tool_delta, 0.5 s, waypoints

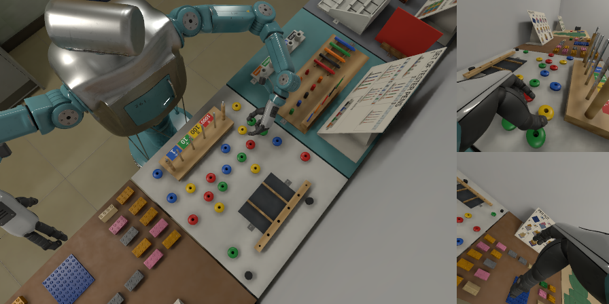R -415 665 46, 0 100 0, 68 0 -73, 96, tips 15 -12 123, 21 106 124, 4 106 125. L 93 1012 432, -64 77 -4, -7 -1 100, 29, tips 15 -16 124, 15 -77 125, 6 -44 75. Base. Camera 1882, 1 95 31, 100 -1 0

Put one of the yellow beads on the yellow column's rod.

R500500500 L496500542501501500499t500500500i500500500m500500500 B500500500
